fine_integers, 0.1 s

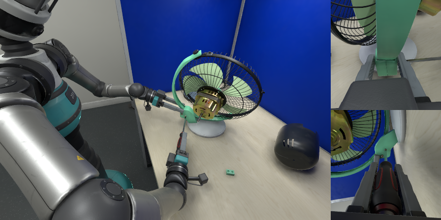R 436 -126 61, 48 87 -4, -24 9 -97, 30. L 496 38 90, 83 -43 -35, -46 -89 0, 38. Camera 256 -515 507, 22 78 -58, 95 -30 -3
43601,-12612,6132,-14974,6013,-1930,2969,49565,3798,9015,23132,-5634,16077,3829

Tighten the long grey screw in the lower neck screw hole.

43541,-12755,6250,-15185,5543,-2461,0,49350,3475,9033,23069,-5658,16081,2600
